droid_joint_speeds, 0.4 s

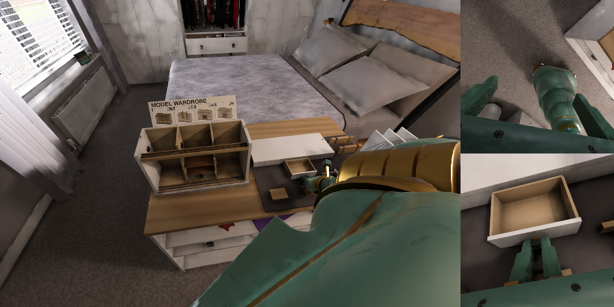R joints -41 69 -20 83 -45 -34 161, 211 -641 810, 61 -40 -68, -55 -83 0, 13. L joints 92 61 -85 120 129 -114 97, 390 269 1133, 0 0 -100, 0 -100 0, 110. Torso joints 443. Base. Head -43 46. Camera 94 -55 1481, 51 -47 -72, -68 -73 0

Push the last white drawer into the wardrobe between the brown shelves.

[-0.60, 0.11, 0.53, 0.31, 0.17, -0.09, -0.08, 1.00, -0.01, 0.00, 0.00, 0.00, -0.01, 0.00, -0.01, 0.00, 0.002, 0.000, 0.000, 0.000, 0.00, 0.00]
